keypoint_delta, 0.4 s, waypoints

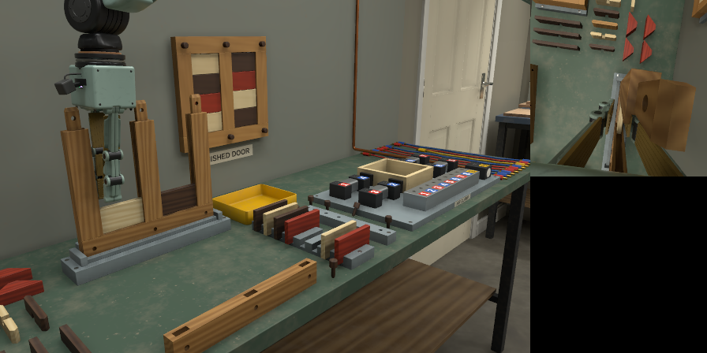R -323 260 847, -5 100 -5, -68 0 73, 23. Base. Camera 412, -1 28 96, 100 3 0

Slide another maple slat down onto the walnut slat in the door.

R571482446502499502501500502 B500500500
